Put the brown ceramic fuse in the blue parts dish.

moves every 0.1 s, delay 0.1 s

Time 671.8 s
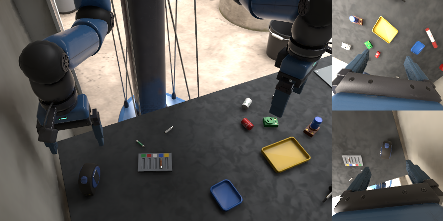C550 R449636340502600492402500480094e452604420 L570623361501599490435493425094e556593441

hold
L497500500499501500500
L491500499498502500500
L481500497497505499500
L471501496494508499500
L461504496492510499500
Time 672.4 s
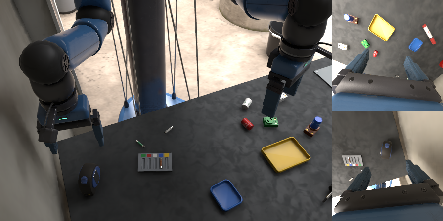C550 R449636340502600492402500480094e452604420 L564623360501599486430491429094e554594442

L454507496492511498489
L452510496491511497500
L452512495491511497488
L453514496491511497500
L454516496491511497487
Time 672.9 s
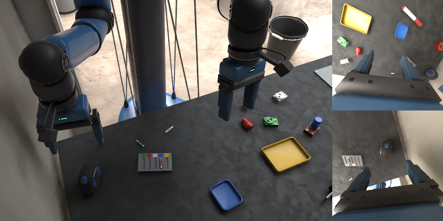C550 R449636340502600492402500480094e452604420 L539628357502595470417485447071e545598449

L455518496491511496500
L455520496491511496488
L456522496490512496500
L458524496490512495495
L461525496490512494500
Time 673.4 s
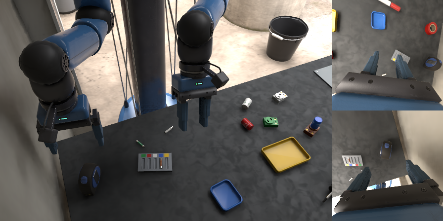C550 R449636340502600492402500480094e452604420 L512641354501588452405486471040e537600457

L465526496489511493500
L471525495489511493500
L477524495490511493500
L484520495492509494500
L491516495493507495500
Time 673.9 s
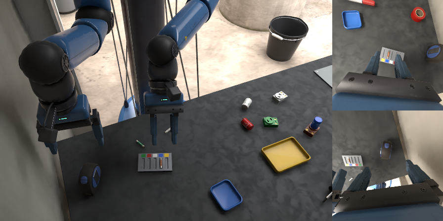C550 R449636340502600492402500480094e452604420 L497654351501578437400496493040e533600459

L496511496495505496500
L499507498497503498500
L500503499498501499500
hold
hold
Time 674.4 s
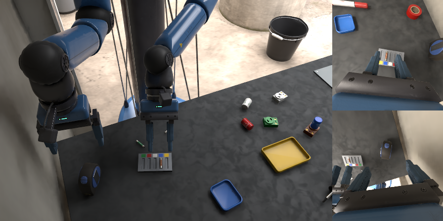C550 R449636340502600492402500480094e452604420 L496658350501574433400500498040e533600459

L501500500500500500478
L501501497
L500503493
L500506489
L500509487
L500511490500499500500
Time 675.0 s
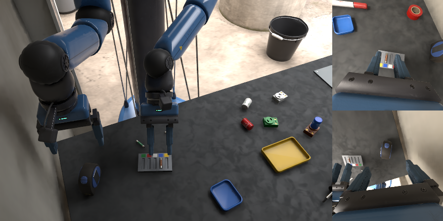C550 R449636340502600492402500480094e452604420 L496659347501574433400500498029e532599456

L500512494
L500511498
R500499501 L500508499
L500506500
L500504501
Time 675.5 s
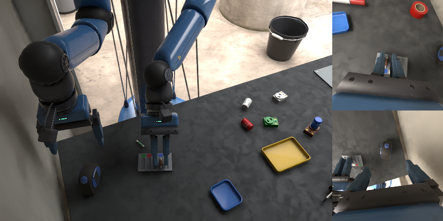C550 R449636340502600492402500480094e452604420 L496666344502574433400500497018e529596450

L500502501
hold
L500501501500500500488
hold
hold
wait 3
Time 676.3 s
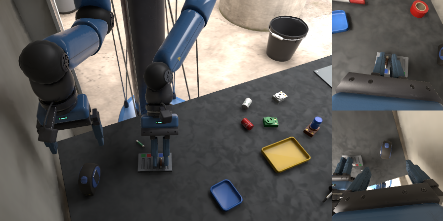C550 R449636340502600492402500480094e452604420 L496666344502573432400500497018e529596451

L500501500
hold
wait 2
L501497500
L502491499
L505482497
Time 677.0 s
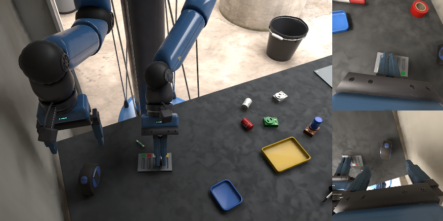C550 R449636340502600492402500480094e452604420 L496665344502574432400500497005e530597451

L510475494
L521474488500499500497
L532477482
L538485479499499500500
L540492477499498500508
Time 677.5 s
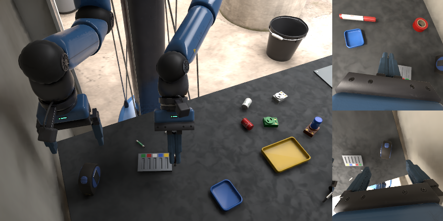C550 R449636340502600492402500480094e452604420 L510653337503573432400500496004e535597451

L540498477499498500500
L540502477
L539507479499499499500
L536511481
L529515485499499500500
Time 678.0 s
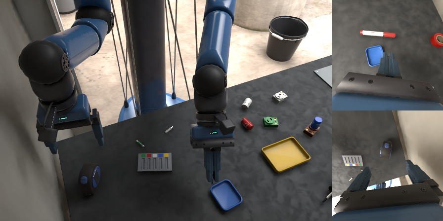C550 R449636340502600492402500480094e452604420 L531655325505573431400500494005e541594442

L521516489
L512513494500499500500
L505509498
L501504500
hold
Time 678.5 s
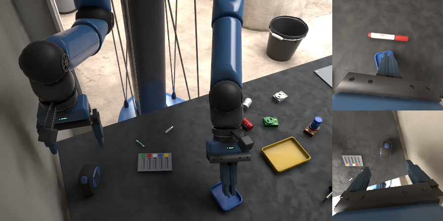C550 R449636340502600492402500480094e452604420 L538662322505572431400500492005e542591436

hold
L500504500
L500507500
L500508500
L500509500
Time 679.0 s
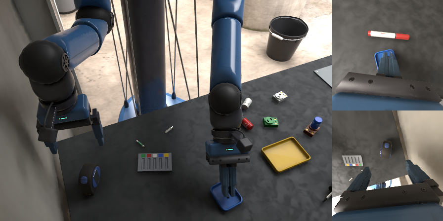C550 R449636340502600492402500480094e452604420 L538664322505572431400500492005e542590435

L500507500
L500504500500500500513
hold
hold
hold
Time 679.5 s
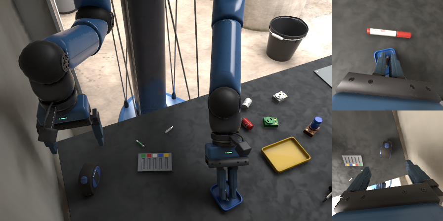C550 R449636340502600492402500480094e452604420 L537666321505572431400500492018e542589433

hold
hold
L500496500
L500490501500500500511
L500481503
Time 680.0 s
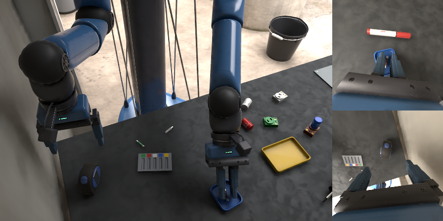C550 R449636340502600492402500480094e452604420 L537664321505572431400500492018e542590435

L500472507500500500540
L501465513500500500540
L502463519500500500540
L502467523500500500540
L502473523500500500540
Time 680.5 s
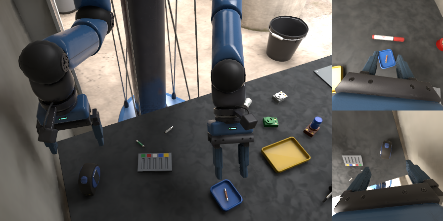C550 R449636340502600492402500480094e452604420 L538648328505572431400500492055e543596446

L502482518500500500532
L501490511
L500496505
hold
hold
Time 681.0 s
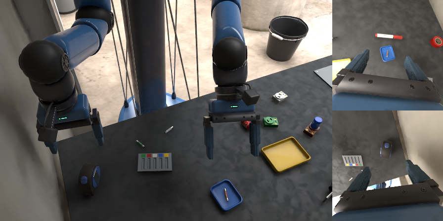C550 R449636340502600492402500480094e452604420 L538641335505572431400500492094e544600455

hold
hold
hold
hold
hold
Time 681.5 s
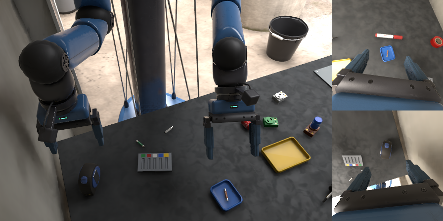C550 R449636340502600492402500480094e452604420 L538641335505572431400500492094e544600455

hold
hold
hold
hold
hold
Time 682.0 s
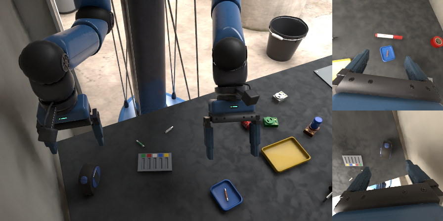C550 R449636340502600492402500480094e452604420 L538641335505572431400500492094e544600455

done
